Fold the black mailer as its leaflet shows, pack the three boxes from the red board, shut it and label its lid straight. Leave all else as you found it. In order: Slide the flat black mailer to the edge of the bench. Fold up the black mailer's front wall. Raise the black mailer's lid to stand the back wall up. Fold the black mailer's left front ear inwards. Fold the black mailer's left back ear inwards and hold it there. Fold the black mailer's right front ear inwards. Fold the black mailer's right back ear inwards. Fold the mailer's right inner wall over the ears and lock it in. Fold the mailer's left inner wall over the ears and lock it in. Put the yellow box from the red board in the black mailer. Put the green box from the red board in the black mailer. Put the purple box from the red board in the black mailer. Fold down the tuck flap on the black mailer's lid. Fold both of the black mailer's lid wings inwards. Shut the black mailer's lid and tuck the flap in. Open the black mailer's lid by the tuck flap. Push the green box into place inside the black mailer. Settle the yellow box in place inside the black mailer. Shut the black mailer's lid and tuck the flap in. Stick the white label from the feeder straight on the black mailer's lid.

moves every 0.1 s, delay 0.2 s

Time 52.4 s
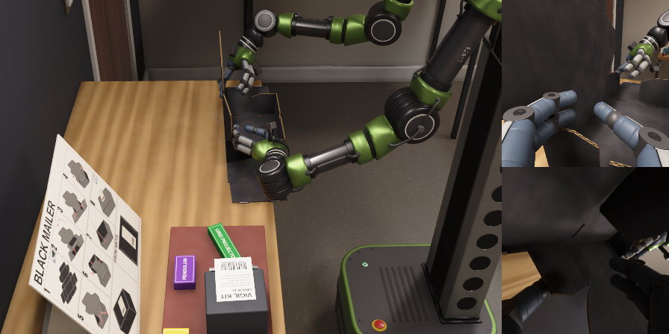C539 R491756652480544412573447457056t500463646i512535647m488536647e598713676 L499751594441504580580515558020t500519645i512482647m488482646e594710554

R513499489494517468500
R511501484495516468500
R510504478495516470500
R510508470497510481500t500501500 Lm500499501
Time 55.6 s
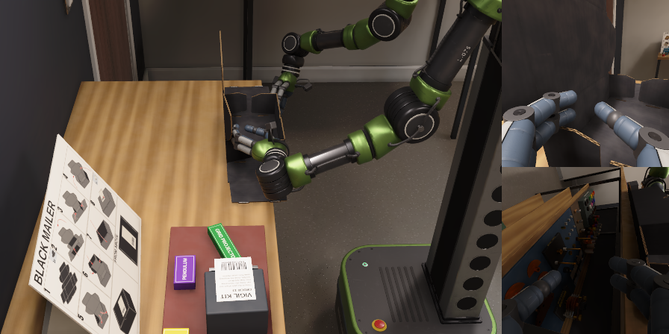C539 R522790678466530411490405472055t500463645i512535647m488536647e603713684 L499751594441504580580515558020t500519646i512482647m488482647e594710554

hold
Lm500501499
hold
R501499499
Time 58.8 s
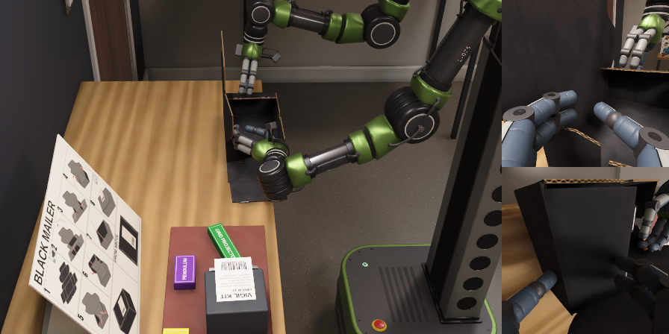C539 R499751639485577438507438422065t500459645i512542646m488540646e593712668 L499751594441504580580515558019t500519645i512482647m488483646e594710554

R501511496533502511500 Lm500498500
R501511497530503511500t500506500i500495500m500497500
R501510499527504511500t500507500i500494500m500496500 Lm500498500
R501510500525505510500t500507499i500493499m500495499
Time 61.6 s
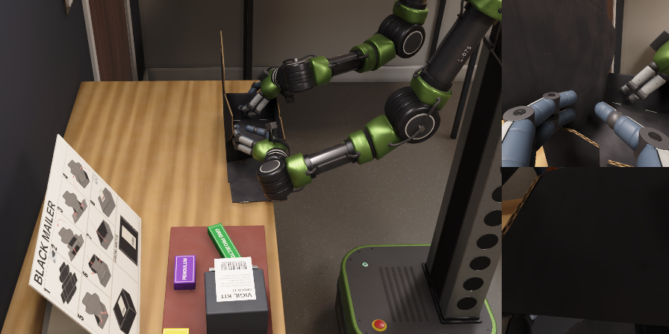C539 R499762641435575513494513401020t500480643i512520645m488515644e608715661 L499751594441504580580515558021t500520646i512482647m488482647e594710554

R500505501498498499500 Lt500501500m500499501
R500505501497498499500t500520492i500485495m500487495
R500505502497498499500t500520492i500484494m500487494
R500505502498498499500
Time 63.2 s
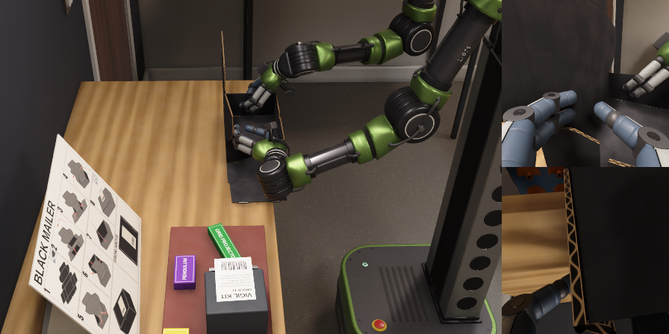C539 R499762643435575487512493401003t500489640i512509644m488510643e616716667 L499751594441504580580515558020t500519646i512482647m488482647e594710554

hold
R500503498499500500500
R500502498498499500500m500479488 Lt500502501
hold
R500502498497498499500
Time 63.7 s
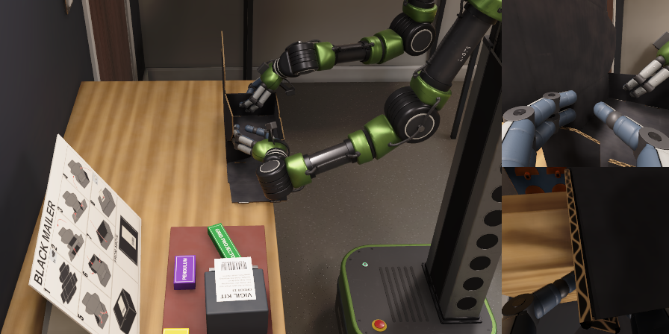C539 R499762643435575485512491401003t500489641i512509644m488510643e617716668 L499751594441504580580515558020t500519645i512482647m488482647e594710554

hold
hold
Rm500478487
hold
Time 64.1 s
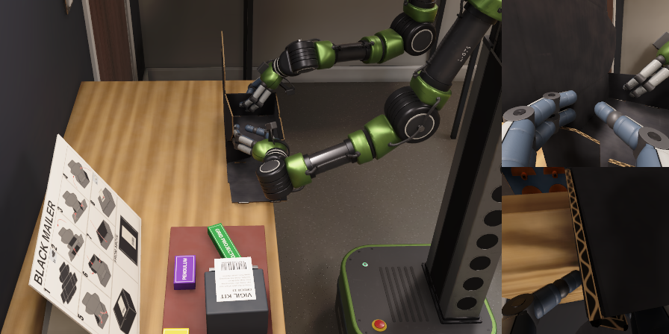C539 R499762643436574483514489402003t500489641i512509644m488510643e617717668 L499751594441504580580515558021t500519646i512482647m488482647e594710554

Lt500501500
hold
R500503498500500501500t500517493i500490495m500479487
R500507498502502505500t500512496i500493497m500482489
R501511499505504509500t500509498i500496498m500484490
R501517498506505510500t500507499i500497499m500485491
R501522498506506509500t500506499i500499499m500486492 Lm500500499
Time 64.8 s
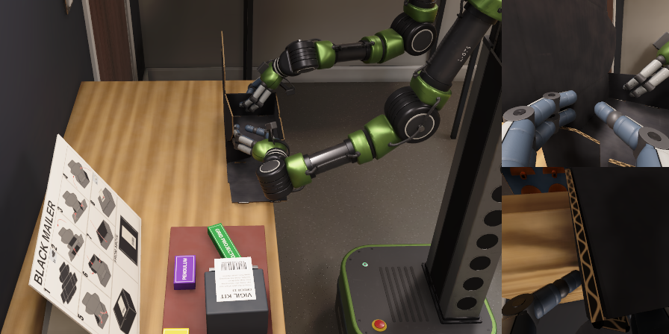C539 R499762643435574483514489402003t500489641i512509644m488510643e618717668 L499751594441504580580515558020t500519646i512482647m488482647e594710554

R501524499505505505500t500507499i500500501m500489494 Lt500501499
R501523500504505503500t500507498i500502501m500491496
Rt500511495i500497499m500499502
R501519501t500513495i500495498m500497502
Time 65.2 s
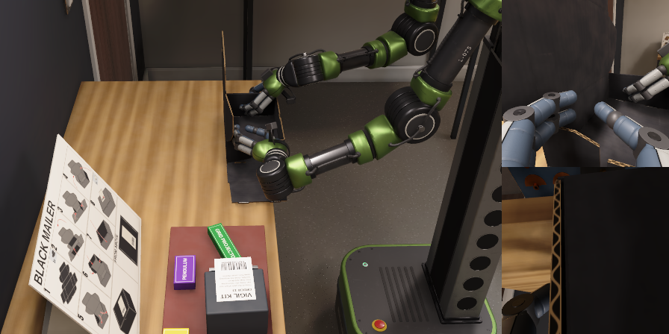C539 R499765643427567491509497400005t500486644i512509644m488508641e618717668 L499751594441504580580515558020t500519645i512482647m488483646e594710554

Rt500512495 Lt500502501m500500501
Rt500511496
R501517500501501503500
Lm500501500
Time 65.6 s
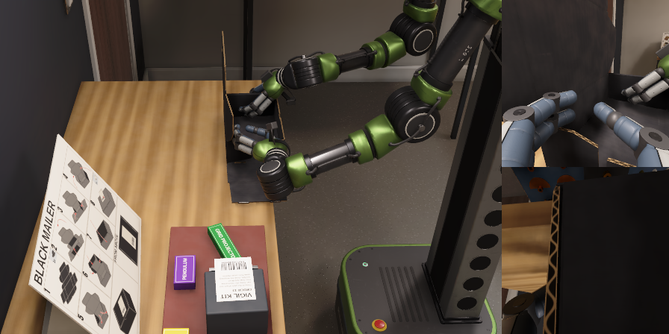C539 R499766643428569494507498400005t500487643i512509644m488510644e616716667 L499751594441504581580514558020t500519645i512482647m488481646e594710554

hold
hold
Rt500510496 L502497500m500502500
L504486497
Rm500496498 L505478483
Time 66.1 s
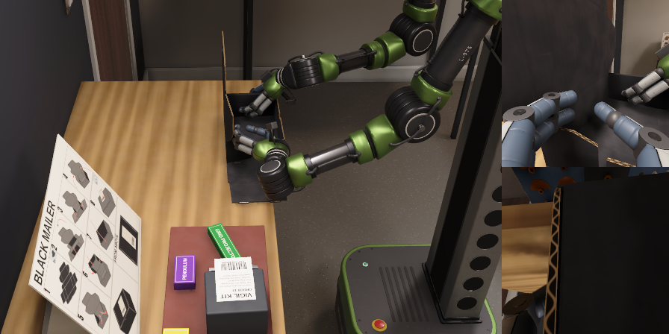C539 R500766643429570494507499400005t500487643i512509644m488509644e616716667 L499751594441504580580514558021t500519645i512482647m488481647e594710554

L504474468
L501478459t500499500
L496485459m500499500
L483492467
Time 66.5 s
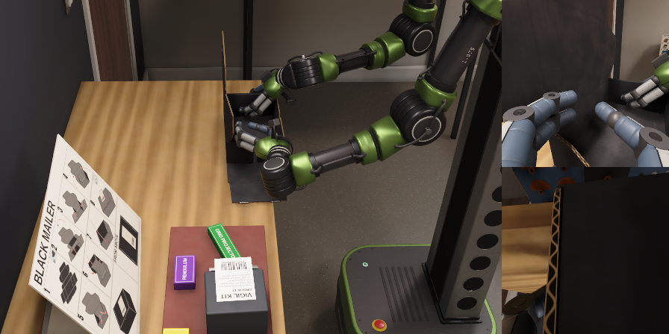C539 R500766643429570494507499400005t500487643i512509644m488509644e617717667 L501746589441504581580514558021t500520646i512482647m488483647e598711553

L471499478
L463503487
L462506494
L466507498m500499500
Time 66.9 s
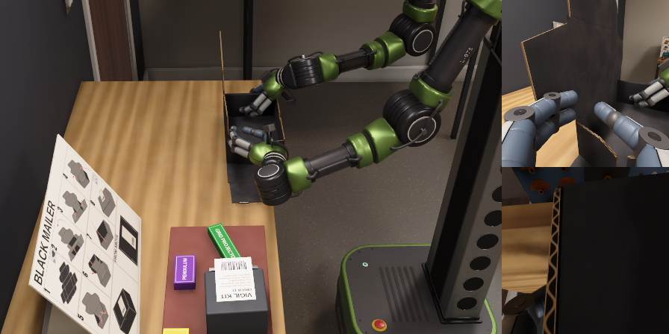C539 R500766643429570494507499400005t500487643i512509644m488509644e616716667 L496743580441503581580514558020t500519646i512482647m488482647e593709549

L473507501
L482505502m500496501
L491503501
L506500499m500494502
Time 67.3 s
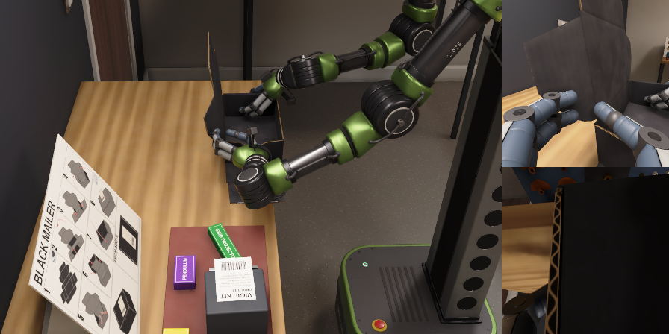C539 R500766643429570494507499400005t500487643i512509644m488509644e616716667 L486745579441503581580514558018t500519646i512482647m488486645e579701546

R501514501t500508497i500497499m500497499 L522497497m500493503
R502508501t500503499i500499500m500499500 L540495493m500492503
R503501501t500499500i500501500m500501500 L553495489499500501500t500504500i500496500m500489502
R503497501501501505500t500498500i500502500m500502500 L557499483492503509500t500512500i500488500m500483500
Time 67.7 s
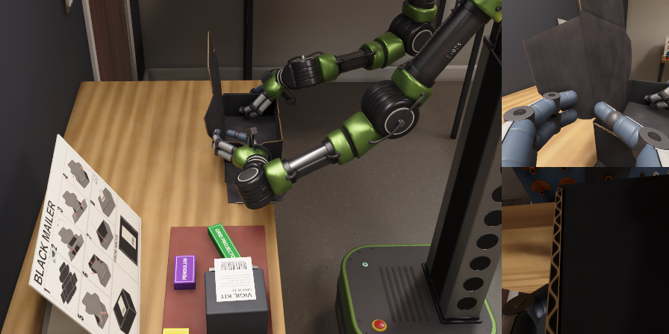C539 R500766643429570495507499400005t500486643i512509644m488509644e616716667 L488744579441504581580514558020t500519646i512482647m488483647e579701546

R502491501t500497500i500504500m500504500 L556504478484506518500t500517500i500483500m500485499
R501479501t500497500i500505500m500505500 L553508476477509526500m500491499
R501465501t500494501i500509501m500509501 L551512477473511529500
R501451501i500509502m500509502 L551514480471512530500
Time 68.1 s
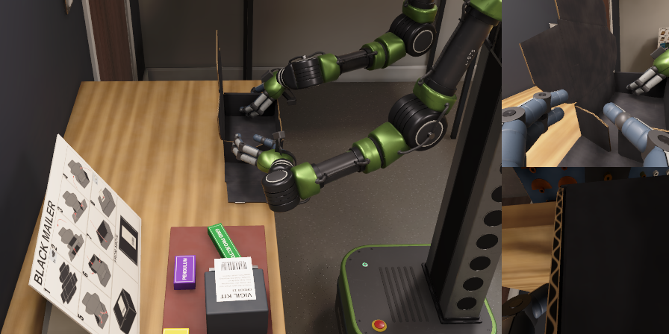C539 R500764642427569495506500400012t500483644i512512644m488512644e618717667 L506745572444505582579532552051t500534646i512467647m488465647e600712548

R502443501499500499500t500496501i500507502m500507502 L551514482471512531500
R505444500492496491500t500497501i500504501 L550515484471512531500
R507450498485492481500i500503501m500502501 L549515485471511531500
R508462497479488474500m500502501 L546518485470511531500
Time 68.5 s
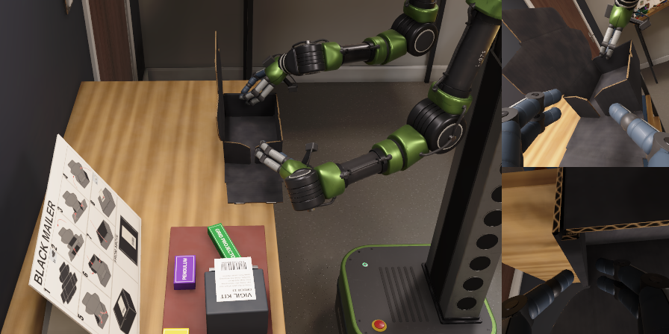C539 R500751643427568495506500400026t500478645i512521646m488521646e619717668 L519749566450511586570564532055t500537646i512464647m488465647e609714550

R506472496476485470500 L544521485470511530500
R504481497475484468500m500501500 L538527486470512530500
R502488499475483468500 L533535487471511530500
R500496500474483468500 L525548489475510526500
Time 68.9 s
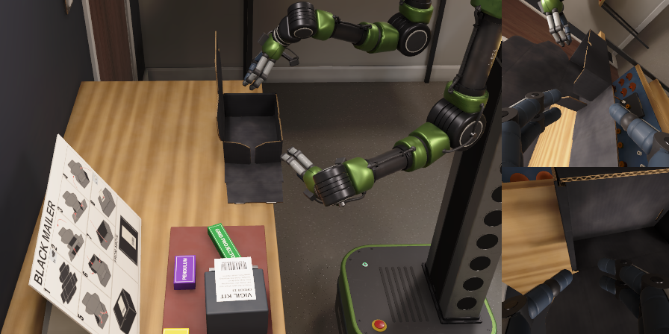C539 R502740641447580473514476404029t500476645i512523647m488523647e614716667 L533754561454520587546589503055t500537646i512464647m488465647e622716556

R499504500475484469500 L518561491480508521500
R499513500481488477500 L508573494487505513500
R500520500 L496578496
R501525500 L474569496496501503500
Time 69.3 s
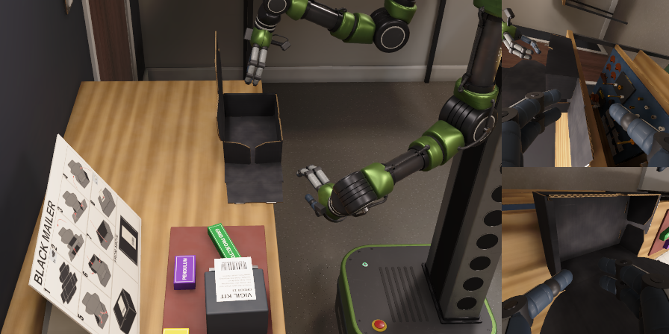C539 R503740640481581444516446417029t500476645i512523647m488523647e599713667 L540769557456529585518596477055t500537646i512464647m488465647e630717561

R501525500 L457553496
R501519500 L459532496
R501512501 L473516498
hold
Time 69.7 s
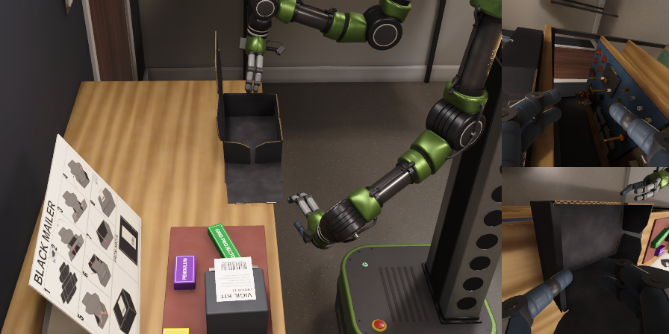C539 R503747640490577438515439422026t500479644i512523647m488523647e595712668 L530790556457530585513595473055t500537646i512464647m488465647e617716553

R502505500t500494502
Rt500492503 L499500500
Rt500490503
Rt500489504
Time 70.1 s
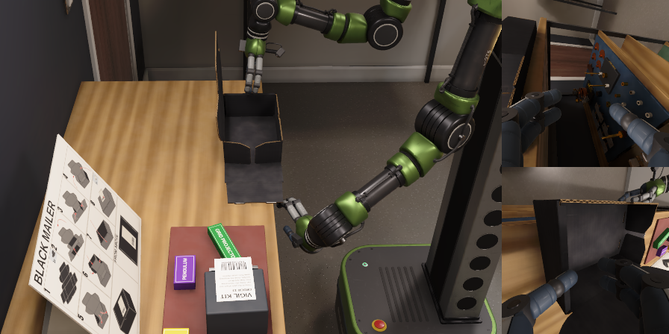C539 R503747640489578438516439422023t500482643i512523647m488523647e595712668 L527792556457531585514595473055t500537646i512464647m488465647e614715551

Rt500487504 L500499500
Rt500486504 L500494499500501500500
Rt500485504 L500488498
Rt500484504 L501478495498501499500
Rt500484504 L502468492496501497500
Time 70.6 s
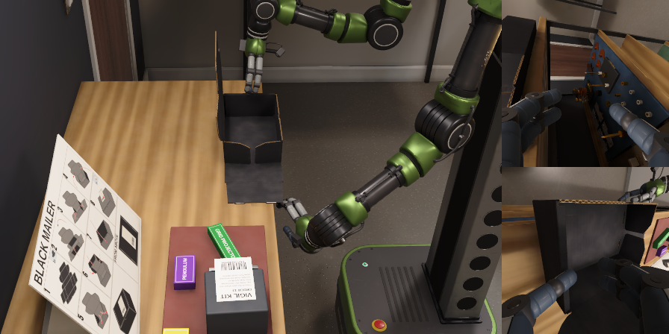C539 R503747640489578438516440422024t500481644i512523647m488523647e595712668 L527792555457531585514595472055t500537646i512464647m488465647e614715551

Rt500483503 L502456490488503494500
Rt500482503 L501446490481506491500
Rt500481503 L498438493474514490500
Rt500481503 L494435498471522492500
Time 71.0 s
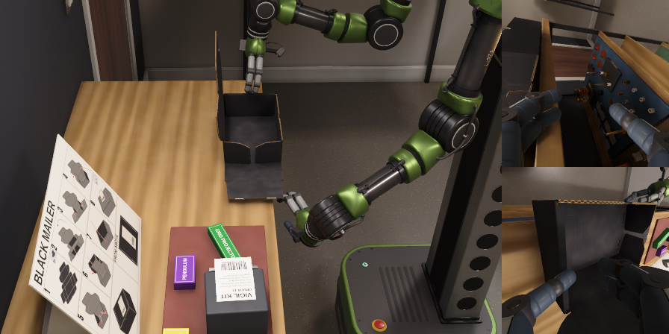C539 R503747640489578438516440422025t500480645i512523647m488523647e595712668 L527784553458535584516594468055t500537646i512464647m488465647e617716553

Rt500481503 L488438507473529498500
L482444517480532504500t500502500i500498500m500497500
Rt500481503 L473454527492527506500
L464463534503518505500t500503500i500497500m500494500
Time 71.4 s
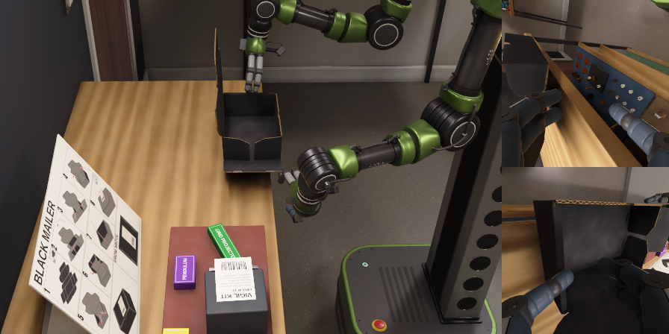C539 R503746640489578438516440422028t500478645i512523647m488523647e595712668 L527766552476560576513580441055t500537646i512464647m488465647e616716555

L457473539513506504500m500494499
Rt500481504 L454481542519496503500t500503500i500497499m500492499
L453488542522490504500t500503500
Rt500480504 L456493541524488504500t500502500i500498500m500495500
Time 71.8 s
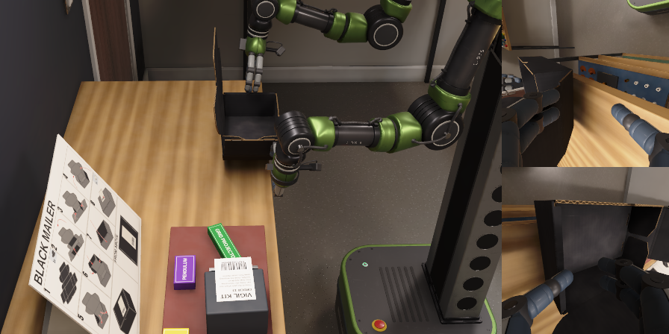C539 R503746640489578438516440422028t500477645i512523647m488523647e595712668 L518754561490562578495578437060t500539646i512462647m488462647e607714554

L463494542528491506500
Rt500479503 L472493543530494507500t500502500i500496500
L483493539515496505500i500496500m500501500
L491494533495497501500t500502500i500495500
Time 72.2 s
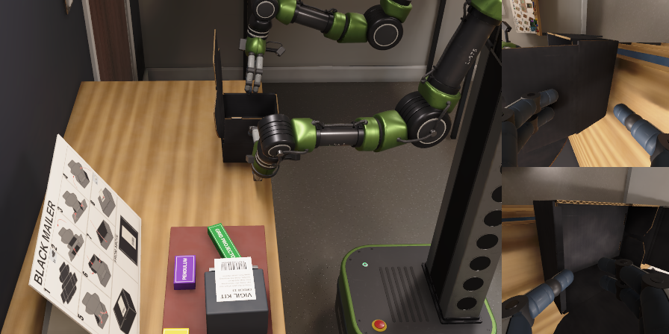C539 R503746640489578438516440422028t500478645i512523647m488523647e595712668 L505750574481541589497590457066t500542646i512461646m488456646e600712553

Rt500478503 L495495527476497497500
L497498524465498495500
Rt500478503 L498502522459499494500
L498505520456500494500i500499501
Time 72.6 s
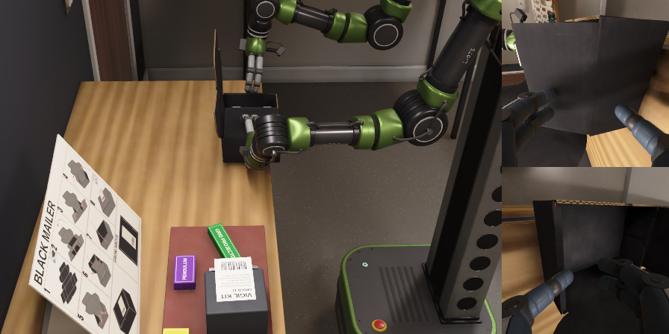C539 R503746640489578438516440422028t500477645i512523647m488523647e595712668 L501748585477535591496593463070t500544646i512458646m488457646e600712555

Rt500477503 L498507517455500494500t500494499i500505500m500505500
L498508514456499495500t500486498i500512499m500511499
L499509512457499498500t500485498i500513499m500511499
L499510509460498501500t500490499i500510500m500507500
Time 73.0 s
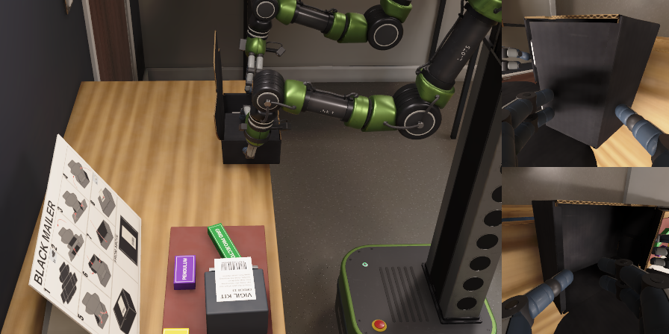C539 R503746640489578438516440422028t500477645i512523647m488523647e595712668 L501750590479570568500570428069t500543645i512457647m488458646e598711562

Rt500476503 L500510508463498504500t500496500i500504500m500501501
L500509506466498505500
L501509504469497506500
L501509502471496506500t500493500i500503500m500503500
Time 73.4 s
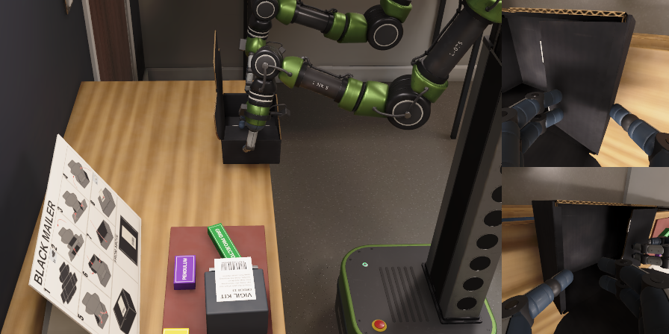C539 R503746640489578438516440422028t500477645i512523647m488523647e595712668 L501754592476593529501530405052t500536644i512466646m488467646e595710571

Rt500475503 L501509501474495506500
L501508500476494506500i500504500
L501507499478493506500t500494499i500505500m500503499
L501506499481493507500t500494499i500506500m500504499
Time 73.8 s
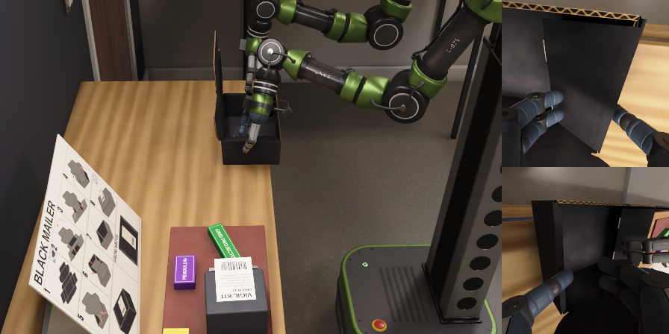C539 R503746640489577438516439422028t500477645i512523647m488523647e595712668 L501756592470595504503505400049t500533645i512467646m488468646e596710574

Rt500474503 L502506499490496509500t500493499i500506500m500504500
L502506499498500512500t500493499i500506500m500504500
L503508499497499515500t500491499i500507500m500504500
Rt500473503 L503511499491496517500t500490498i500507499m500505499
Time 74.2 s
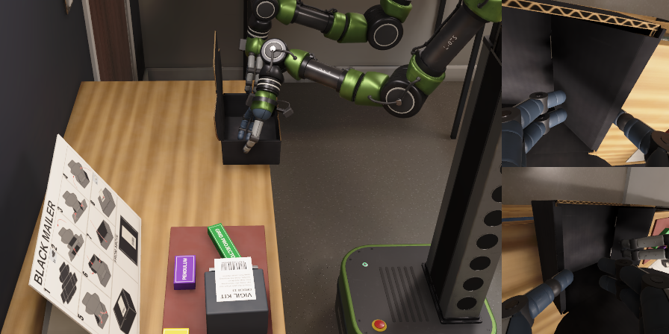C539 R503746640489577438516439422028t500477645i512523647m488523647e595712668 L501758591463592484510487401042t500530645i512470646m488472646e596709578

L503514499489495517500t500489498i500508499m500505499
Rt500473502 L503515499490495517500t500488497i500508498m500506499
L502512499494498514500t500488497m500505499
L502509500498499511500t500487497i500505499m500505499
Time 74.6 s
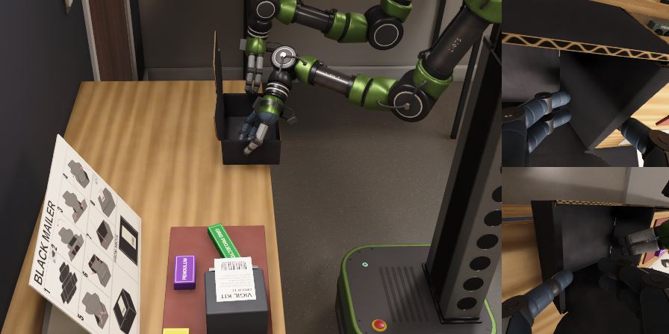C539 R503746639489577438516439422029t500477646i512523647m488523647e595712668 L501760591449584479514484402033t500527644i512476646m488477645e601711577

L501505500500501507500t500487497i500505500m500505499
Rt500473502 L501504499501501503500t500486496i500505500m500505499
Rt500473502 L500503499502502501500t500485495i500506499m500505499
L500503499502502500500t500485495i500508498m500505499
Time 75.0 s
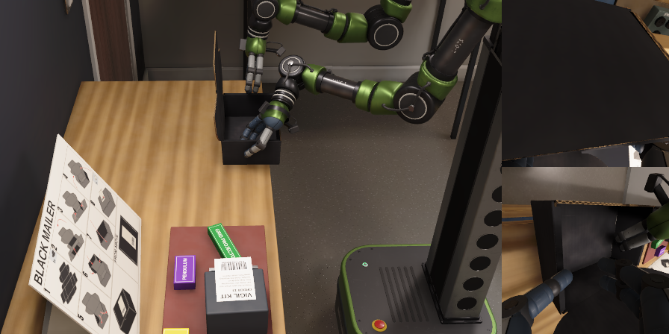C539 R503746639489577438516439422029t500476646i512523647m488523647e595712668 L501762590439575474519482403024t500523644i512481645m488483644e604712576

L500503499502502500500t500484495i500509498
L500503499502502500500t500484495i500510498m500505499
L500504499502502500500t500484494i500511497m500506498
L500504499502502500500t500483494i500512496m500507497
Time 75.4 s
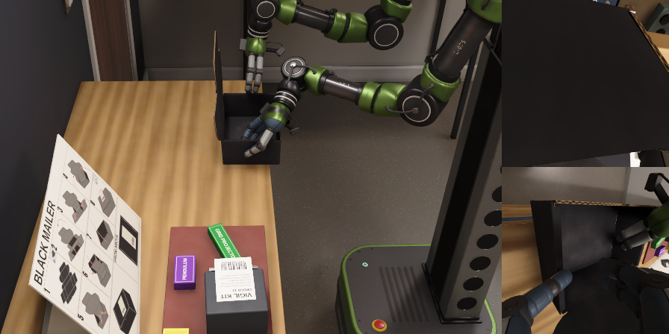C539 R503746639489577438516439422030t500476646i512523647m488523647e595712668 L501762589438575478517485403021t500521644i512480645m488485644e606713575

Li500513496m500508497
L500504499502502499500
Lt500482493i500514495m500510496
Rt500473502 L500505499502502499500
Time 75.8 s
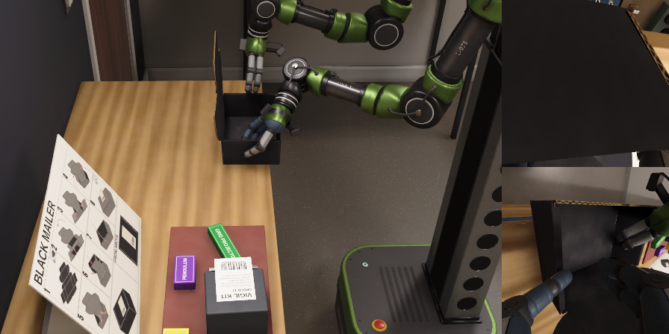C539 R503746639489577438516439422030t500476646i512523647m488523647e595712668 L501762589437575481515488402020t500520643i512480646m488485644e607713574

L500505499502502500500t500481493i500515495m500511496
L500505498502502500500
L500505498502502500500t500480492i500517494m500513495
L500505499502502499500
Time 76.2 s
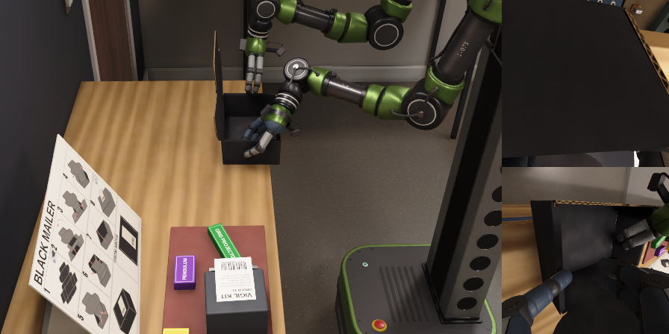C539 R503746639489577438516439422030t500476646i512523647m488523647e595712668 L501762589437576484513490401019t500519643i512480645m488485644e608714573

L500505499502502499500t500480491i500518494m500514494
L500505499502503499500
L500505499504504500500t500479491i500518493m500515493
L500505499505506501500
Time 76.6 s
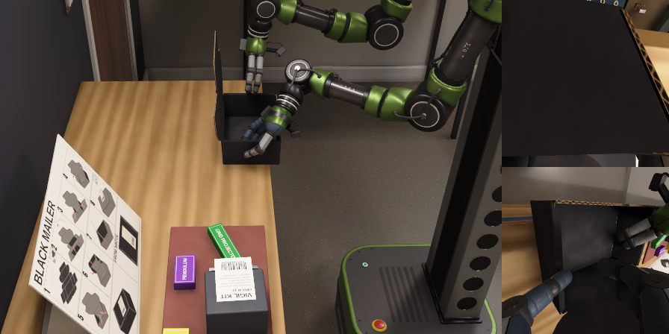C539 R503746639489577438516439422030t500476646i512523647m488523647e595712668 L501762588436576487511492401017t500517643i512481645m488486644e610714571

L501504498507507501500t500479491i500519493m500516493
L501504498509508501500
L501503498510508501500t500478490i500520492m500519492
L501503499509508501500t500478490m500519491
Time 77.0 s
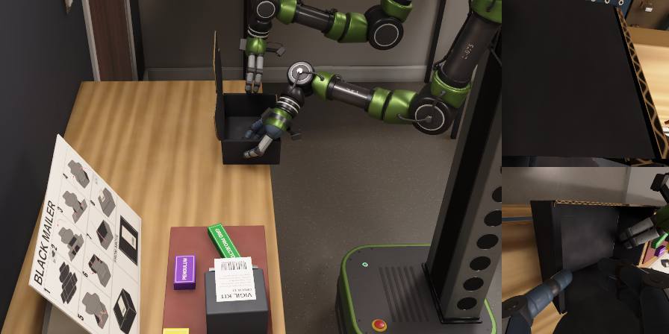C539 R503746639489577438516439422030t500476646i512523647m488523647e595712668 L501763588435575494506497400012t500515642i512484645m488487643e612715569

L500502500507506501500t500479491m500519491
L500502501504504500500m500520490
Li500515493
Lm500521489
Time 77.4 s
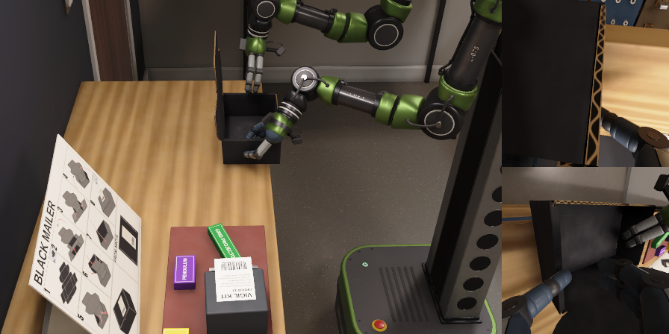C539 R503746640489578438516440422030t500475646i512523647m488523647e595712668 L501763587434575506499507400003t500510640i512490644m488490643e617716566

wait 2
Rt500474502 L500502502501500500500
Rt500475502 L500502502501501500500
L500502502502501500500
L500502502502502500500t500481492m500522488
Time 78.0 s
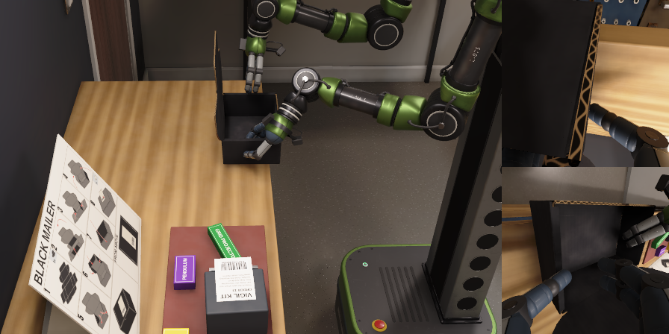C539 R503746640489578438516440422030t500475646i512523647m488523647e595712668 L502763587434575509497509400003t500510641i512490644m488490644e617716566

hold
hold
hold
hold
